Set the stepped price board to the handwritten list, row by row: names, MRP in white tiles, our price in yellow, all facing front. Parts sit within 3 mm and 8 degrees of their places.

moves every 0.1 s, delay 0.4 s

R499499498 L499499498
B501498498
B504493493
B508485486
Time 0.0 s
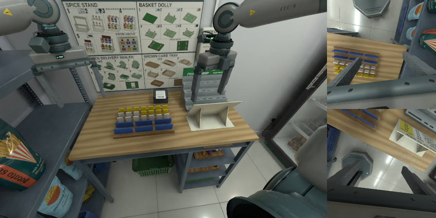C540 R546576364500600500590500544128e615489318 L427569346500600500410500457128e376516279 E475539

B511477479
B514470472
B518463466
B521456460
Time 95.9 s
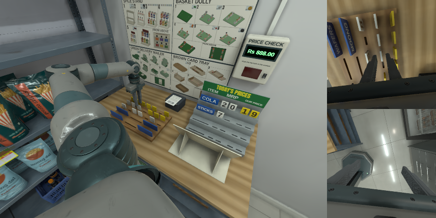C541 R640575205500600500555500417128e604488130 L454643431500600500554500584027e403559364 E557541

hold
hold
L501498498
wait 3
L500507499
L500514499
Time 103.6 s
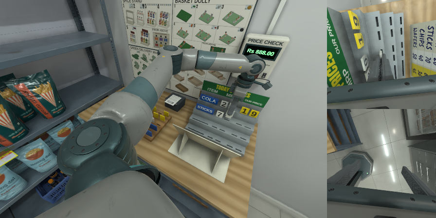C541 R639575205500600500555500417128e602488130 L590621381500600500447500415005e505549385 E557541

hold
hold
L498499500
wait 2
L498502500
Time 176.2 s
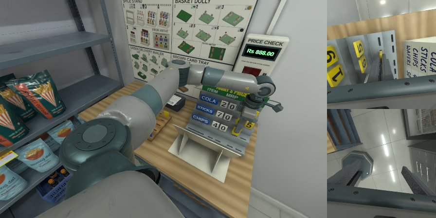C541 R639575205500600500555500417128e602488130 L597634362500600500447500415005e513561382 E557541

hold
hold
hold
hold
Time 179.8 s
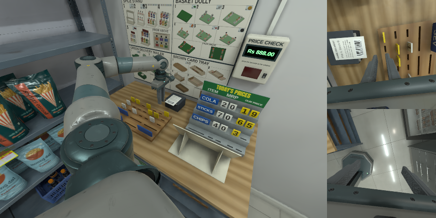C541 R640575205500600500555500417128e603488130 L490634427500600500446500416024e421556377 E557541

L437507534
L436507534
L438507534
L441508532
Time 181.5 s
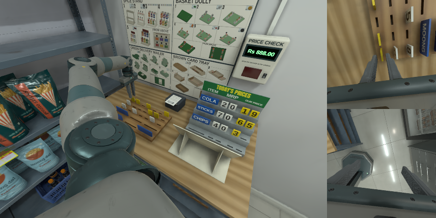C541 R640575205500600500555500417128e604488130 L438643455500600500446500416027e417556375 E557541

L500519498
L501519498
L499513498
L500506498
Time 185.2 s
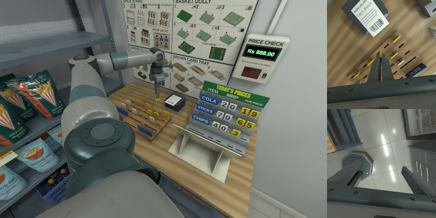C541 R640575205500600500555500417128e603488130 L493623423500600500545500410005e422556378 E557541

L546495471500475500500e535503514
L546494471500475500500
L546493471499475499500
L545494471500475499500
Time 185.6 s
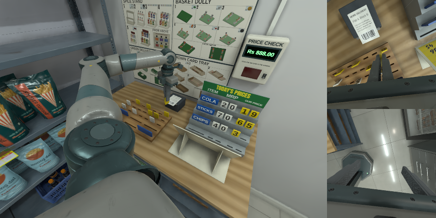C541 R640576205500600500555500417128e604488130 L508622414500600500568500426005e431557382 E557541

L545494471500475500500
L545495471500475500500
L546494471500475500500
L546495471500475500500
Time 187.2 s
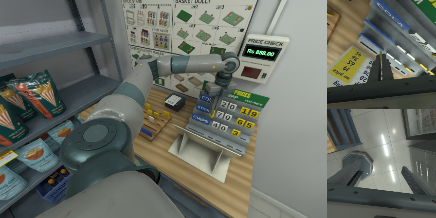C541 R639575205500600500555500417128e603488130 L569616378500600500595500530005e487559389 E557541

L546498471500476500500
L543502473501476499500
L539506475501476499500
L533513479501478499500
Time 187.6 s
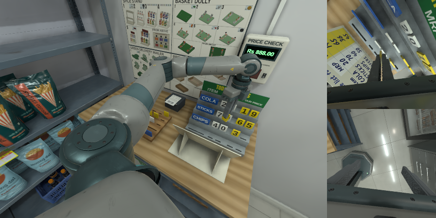C541 R639575205500600500555500417128e603488130 L584615369500600500583500556005e503559386 E557541

L528520482500481499500
L521532487e521514488
L515541490500494499500
L507539495
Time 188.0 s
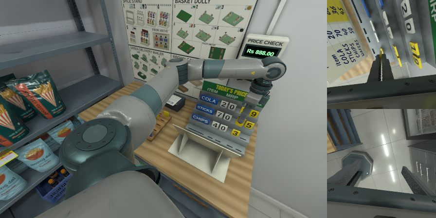C541 R639575205500600500555500417128e602488130 L598616361500600500565500576005e517560380 E557541

L503530497
L500518499
hold
L499502500500500500500
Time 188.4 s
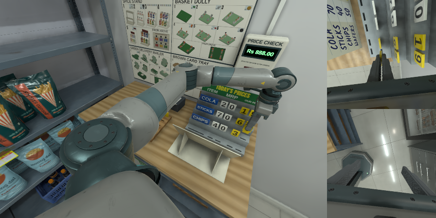C541 R639576205500600500555500417128e602488130 L605627357500600500554500584005e523565377 E557541

hold
hold
hold
L499502500
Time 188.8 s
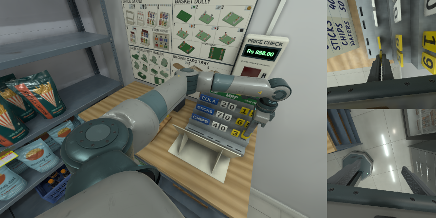C541 R639576205500600500555500417128e602488130 L606633356500600500554500584005e523568377 E557541

L499505500
L498509500
L498511500
L498511500
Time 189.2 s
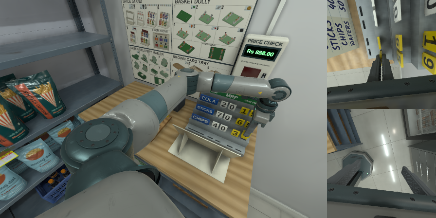C541 R639576205500600500555500417128e602488130 L606633356500600500554500584005e523568377 E557541

L499509500500500500513
L499505500
hold
hold
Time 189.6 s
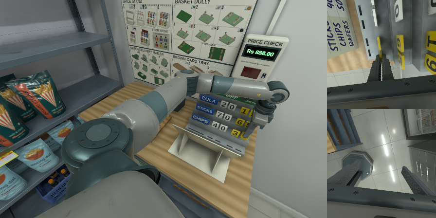C541 R639576205500600500555500417128e602488130 L606637356500600500554500584005e523570376 E557541

L498498500
L498492500
L496483501
L485475507
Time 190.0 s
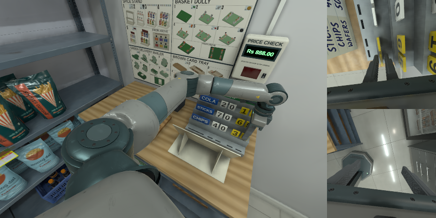C541 R639576205500600500555500417128e602488130 L606638356500600500554500584018e523570376 E557541

L470471515
L454477524
L442485530
L436493533
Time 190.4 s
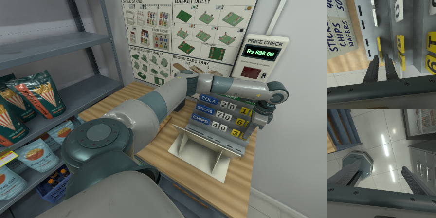C541 R639576205500600500555500417128e602488130 L605634357500600500554500584018e522569377 E557541

L435497534499500500503
L435499533
L435499533
L434499533500500501500
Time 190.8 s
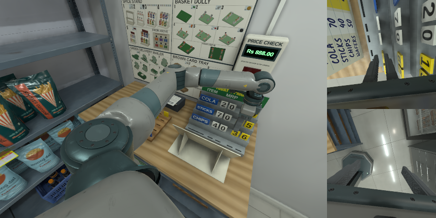C541 R639576205499600500555500417128e603488130 L589628365501600501554499584018e505566385 E557541

L434499533e435493507
L433500532e434491504
L433500530
L432500528
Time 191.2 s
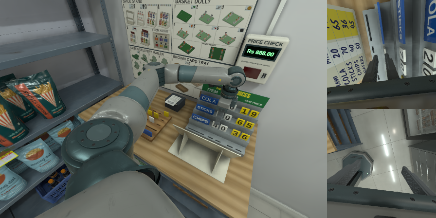C541 R639576205499600500555500417128e603488130 L568628376501600500554499584021e483565389 E557541

L432501526
L430502523
L430503522500499501503
L430503519
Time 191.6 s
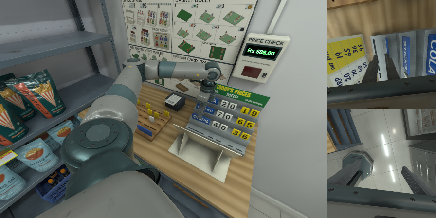C541 R639574205500600500555500417128e603488130 L547627386501600500554499584021e461561390 E557541

L429505517
L429505514500500500500
L428506512
L427506510
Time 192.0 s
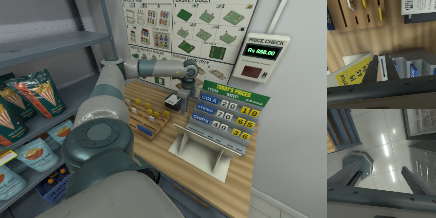C541 R639574205500600500555500417128e603488130 L524628394500600500553500585024e439559385 E557541

L427506510
L428506509
L428506509
L428506509
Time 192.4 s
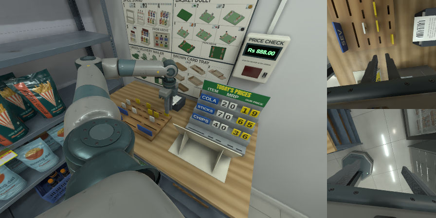C541 R640574205500600500555500417128e603488130 L501630398500600500553500585024e419555376 E557541

L428506509500500501503
L428506509
L428507509e465487464
L428506509
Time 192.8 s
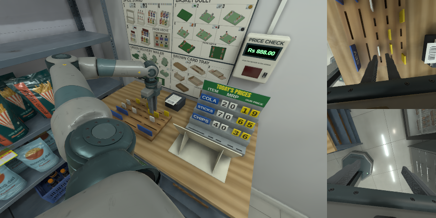C541 R640574205500600500555500417128e603488130 L478633401500600500553500585024e402549364 E557541

L427507509
L427508509
L428507509e479495471
L433508508
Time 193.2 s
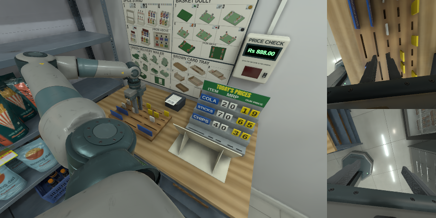C541 R640575205500600500555500417128e604488130 L455636404500600500553500585027e391546353 E557541

L440509507
L455510505
L470510503
L485507501
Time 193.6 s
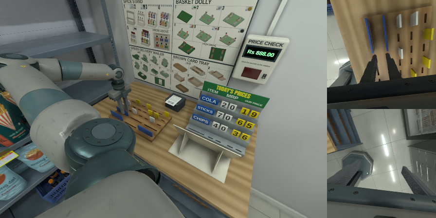C541 R640576205500600500555500417128e604488130 L432639407500600500553500585027e384544343 E557541

hold
L497500499
hold
hold
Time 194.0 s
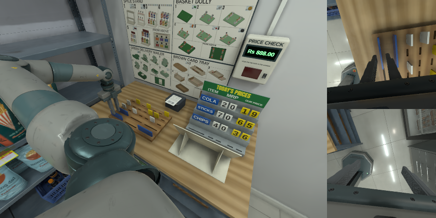C541 R640575205500600500555500417128e604488131 L420643409500600500553500585027e382543340 E557541

hold
L500499499
hold
L501499499
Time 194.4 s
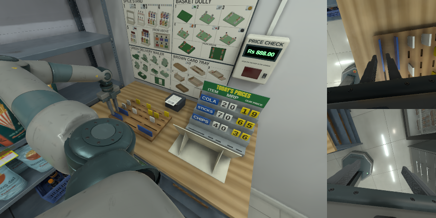C541 R640575205500600500555500417128e604488131 L419643409500600500553500585027e382543340 E557541

L501499498
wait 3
L500506499
L500514499500500499500
L500520499e503508506
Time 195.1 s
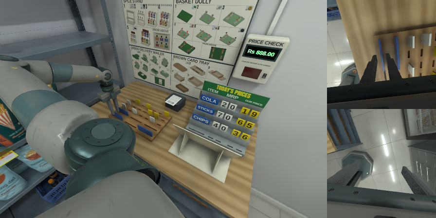C541 R640575205500600500555500417128e604488131 L419643409499600500553500585027e382543340 E557541

L500520500e503508506
L500514500e502506504
Le501503502
hold
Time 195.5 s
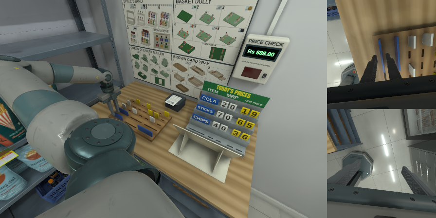C541 R640575205500600500555500417128e604488131 L419647409500600500553500585027e383544341 E557541

L500499498500500500473
hold
hold
hold
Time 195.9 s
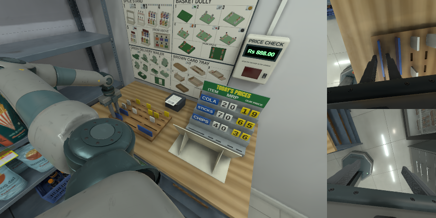C541 R640575205500600500555500417128e604488130 L419651409500600500553500585027e383546342 E557541

L500497499
L500490499
L500480499
L503467498
L506459497500501500500e494491489
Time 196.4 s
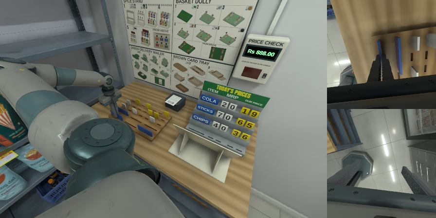C541 R640575205500600500555500417128e604488130 L419651409500600500553500585005e383546342 E557541

L512462496500506500500
L516470494500512500500
L521479493500518500500
L524485493500522500500
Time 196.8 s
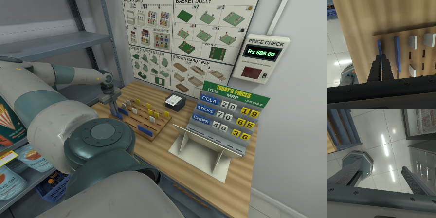C541 R640575205500600500555500417128e604488130 L420644409500600500553500585005e382543340 E557541

L529488492500524500500
L532490491500525500500e505502508
L536492490500525500500e507504511
L539495489500525500500e508505513
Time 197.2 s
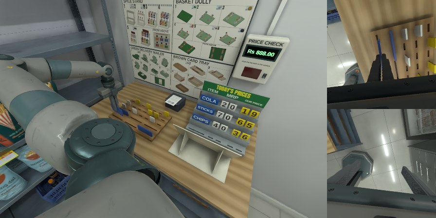C541 R640575205500600500555500417128e604488131 L426635408500600500564500576005e382542339 E557541

L540497489500525499500e510504515
L539498489500525499500e511504516
L537498489500525499500e511506516
L536498489500525500500
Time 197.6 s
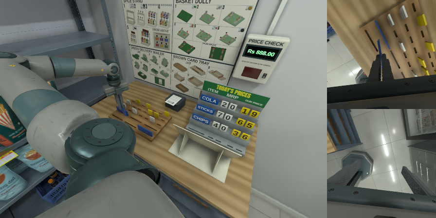C541 R640575205500600500555500417128e604488131 L436631405500600500583500556005e384542343 E557541

L536498489500525500500
L536499490500526500500
L536499490500526499500
L536499490500525499500
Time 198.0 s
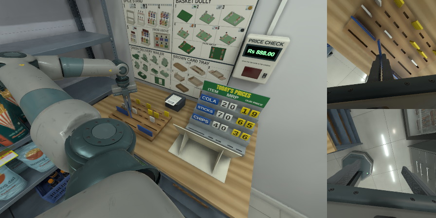C541 R640575205500600500555500417128e604488130 L449631402500600500595500530005e387544348 E557541

L537498490500525499500
L536498490500525500500
L536498489500526500500
L536498489500526500500
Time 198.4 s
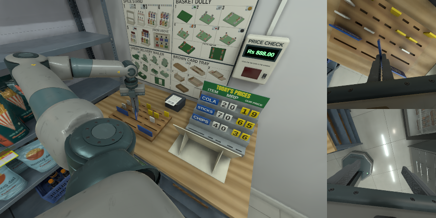C541 R640576205500600500555500417128e604488130 L461632399500600500600500501005e392546354 E557541

L536499490500525500500
L536499490500525500500
L536498490500525499500
L536498490500525499500
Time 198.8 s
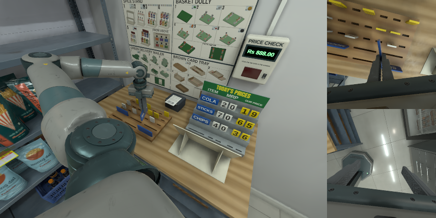C541 R640576205500600500555500417128e604488130 L473631396500600500596500473005e398548361 E557541

L536498490500525499500
L536498489500525500500
L537499489500526500500
L537499489500526500500
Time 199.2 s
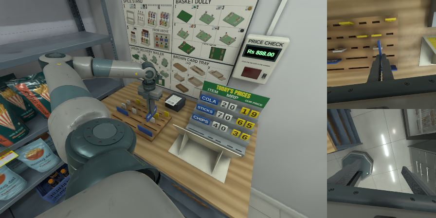C541 R640576205500600500555500417128e604488130 L484631394500600500585500447005e406550367 E557541

L536499490500526500500
L536498490500525500500
L536498490500525500500
L536498490500525499500
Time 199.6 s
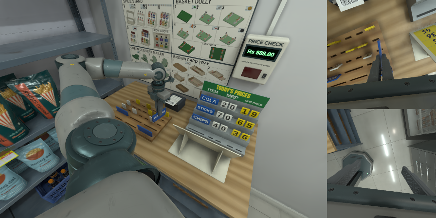C541 R640576205500600500555500417128e604488130 L496631391500600500566500425005e415554374 E557541

L536498490500525499500
L536499490500525499500
L536499490501525500500e536509514
L536499490501525500500e538508513
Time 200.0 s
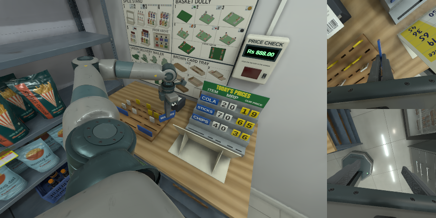C541 R640576205500600500555500417128e603488130 L508631388500600500542500409005e425558380 E557541

L538498489501525500500e542505513
L540499489500525500500e544506512
L542499488500525500500
L541501489500525500500
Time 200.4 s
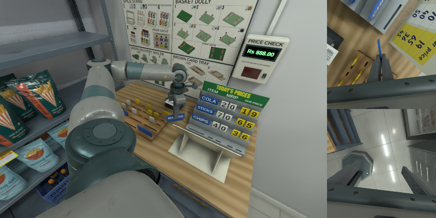C541 R640576205500600500555500417128e603488130 L520631385500600500514500401005e436561384 E557541

L538503489500525499500
L534505490500525499500
L529507491500525499500
L524510493500524499500
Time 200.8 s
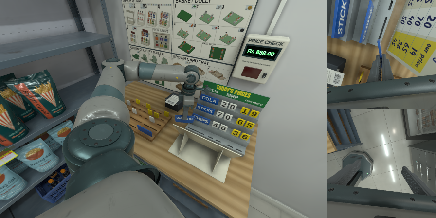C541 R639575205500600500555500417128e603488130 L533631382500600500486500401005e450562388 E557541

L518516494500518500500
L513522496501511500500
L508524498
L504522498
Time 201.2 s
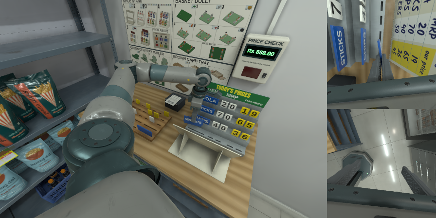C541 R639575205500600500555500417128e603488130 L544633379500600500459500409005e460565389 E557541

L501515499500501499500
hold
hold
hold
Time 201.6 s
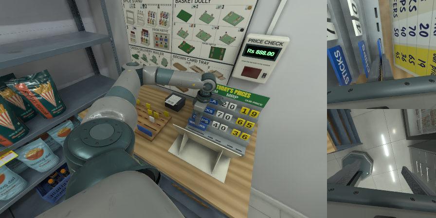C541 R639575205500600500555500417128e603488130 L549640378500600500447500415005e465568389 E557541

hold
hold
hold
L498499499
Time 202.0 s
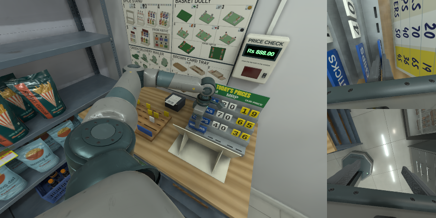C541 R639575205500600500555500417128e603488130 L549643378501600500447500415005e464569389 E557541

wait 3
L499502500
L499505500
L499509500
L499511499
L499511499
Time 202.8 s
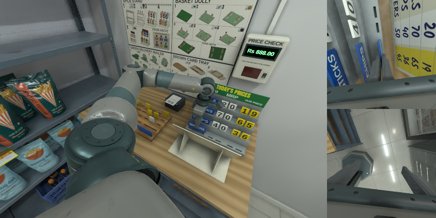C541 R639575205500600500555500417128e603488130 L549643378501600500447500415005e464569389 E557541

L499509499500500500513
hold
hold
hold
